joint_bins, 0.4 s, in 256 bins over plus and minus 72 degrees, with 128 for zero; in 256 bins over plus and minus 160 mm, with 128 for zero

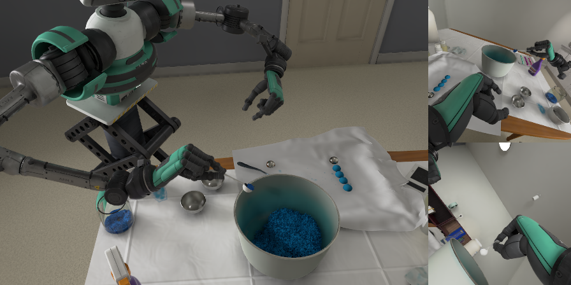R joints 117 92 -128 115 69 35 -10, 564 -297 245, 89 30 -34, 19 43 88, 0, tips 16 40 124, 17 50 125, 6 45 63, -10 43 56, -22 42 51. L joints 79 48 -71 96 119 -48 14, 510 12 185, -46 -64 -61, -82 58 2, 22, tips 15 -21 124, 15 -73 126, 7 -43 74, -10 -40 66, -22 -39 60. Torso joints 189. Camera 805 -730 763, -38 65 -66, 89 46 -5

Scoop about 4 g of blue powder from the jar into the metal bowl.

134 117 132 119 56 107 150 0 128 128 128 128 128 128 128 128 128 128 128 128 128 128 128 128 128 128 128 128 128 128 59 128 128 128 128 128 128 128 128 128 128 128 128 128 128 128 128
